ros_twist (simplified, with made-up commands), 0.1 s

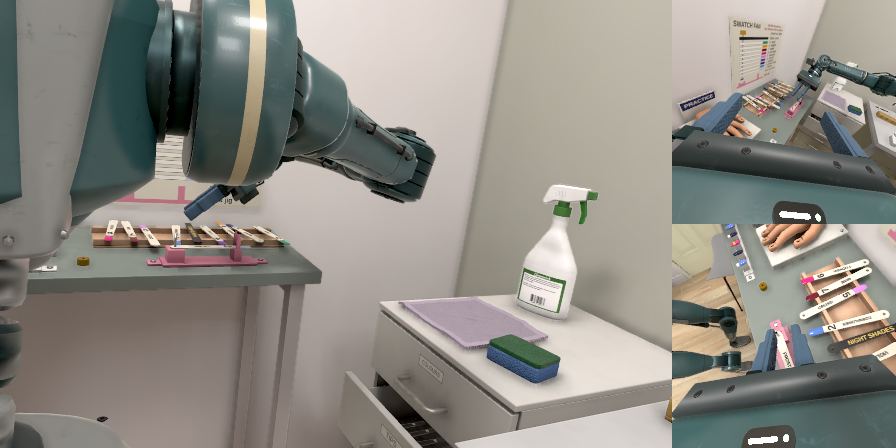R 527 -231 95, 6 74 -67, 100 -8 0, 21. L 416 115 272, 53 -83 -18, -84 -54 4, 110. Camera -452 -138 318, 91 -34 -22, -32 -94 13

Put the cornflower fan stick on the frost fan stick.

right_twist: {linear: {x: 0.043, y: 0.002, z: 0.034}, angular: {x: 0.07, y: 0.02, z: -0.66}}
right_gripper: {position: 0.021}
left_twist: {linear: {x: 0.000, y: 0.000, z: 0.000}, angular: {x: 0.00, y: 0.00, z: 0.00}}
left_gripper: {position: 0.110}
